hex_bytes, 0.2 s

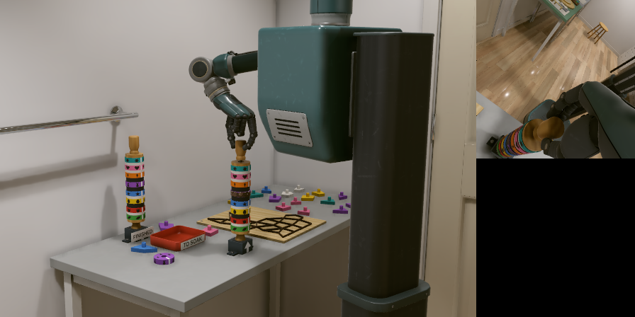R 9 256 1593, 1 100 0, 85 -1 -53, 25, tips 15 25 125, 24 65 126, 6 65 125, -10 43 56, -22 42 51. Base. Camera 557, 0 18 98, 100 0 0

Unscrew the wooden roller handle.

8017FA80580E811C11B498037EA8027FA816800800814805800800800800800800800800800
